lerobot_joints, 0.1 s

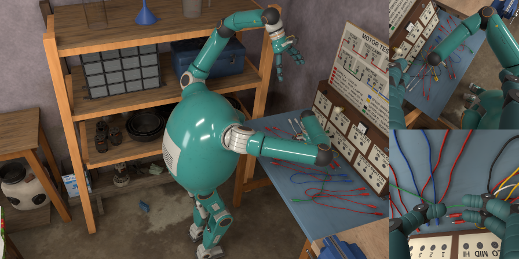R joints 81 66 -72 112 74 -88 -2, 466 -250 102, 18 -18 -97, 40 91 -10, 19, tips 0 -19 129, 12 18 130, -12 18 130. L joints 159 31 -75 65 -46 85 -79, 282 -175 612, 26 -45 -85, -93 -34 -11, 126, tips 0 75 145, 12 -74 147, -12 -74 147. Torso joints 477. Base. Camera -620 -1095 1350, 33 68 -66, 90 -44 0
{"right_j1.pos": 81.1, "right_j2.pos": 65.9, "right_j3.pos": -72.2, "right_j4.pos": 112.3, "right_j5.pos": 74.1, "right_j6.pos": -87.8, "right_j7.pos": -2.0, "right_grip.pos": 15, "right_thumb_x.pos": 0.0, "right_thumb_y.pos": -18.5, "right_thumb_z.pos": 129.5, "right_index_x.pos": 11.5, "right_index_y.pos": 17.8, "right_index_z.pos": 130.4, "right_middle_x.pos": -11.5, "right_middle_y.pos": 17.8, "right_middle_z.pos": 130.3, "left_j1.pos": 158.6, "left_j2.pos": 31.4, "left_j3.pos": -75.3, "left_j4.pos": 65.3, "left_j5.pos": -46.3, "left_j6.pos": 84.8, "left_j7.pos": -79.0, "left_grip.pos": 100, "left_thumb_x.pos": 0.0, "left_thumb_y.pos": 75.1, "left_thumb_z.pos": 145.4, "left_index_x.pos": 11.5, "left_index_y.pos": -74.1, "left_index_z.pos": 146.5, "left_middle_x.pos": -11.5, "left_middle_y.pos": -74.1, "left_middle_z.pos": 146.5, "t1.pos": 477.4, "forward.pos": 0.0, "left.pos": 0.0, "turn_left.pos": 0.0}

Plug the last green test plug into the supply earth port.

{"right_j1.pos": 81.1, "right_j2.pos": 65.7, "right_j3.pos": -72.3, "right_j4.pos": 111.5, "right_j5.pos": 74.2, "right_j6.pos": -87.7, "right_j7.pos": -2.5, "right_grip.pos": 15, "right_thumb_x.pos": 0.0, "right_thumb_y.pos": -18.9, "right_thumb_z.pos": 129.4, "right_index_x.pos": 11.5, "right_index_y.pos": 17.7, "right_index_z.pos": 130.3, "right_middle_x.pos": -11.5, "right_middle_y.pos": 17.6, "right_middle_z.pos": 130.4, "left_j1.pos": 158.3, "left_j2.pos": 31.1, "left_j3.pos": -75.4, "left_j4.pos": 64.7, "left_j5.pos": -46.3, "left_j6.pos": 84.8, "left_j7.pos": -79.4, "left_grip.pos": 100, "left_thumb_x.pos": 0.0, "left_thumb_y.pos": 75.1, "left_thumb_z.pos": 145.4, "left_index_x.pos": 11.5, "left_index_y.pos": -74.1, "left_index_z.pos": 146.5, "left_middle_x.pos": -11.5, "left_middle_y.pos": -74.1, "left_middle_z.pos": 146.5, "t1.pos": 477.4, "forward.pos": -13.6, "left.pos": 5.9, "turn_left.pos": -3.3}
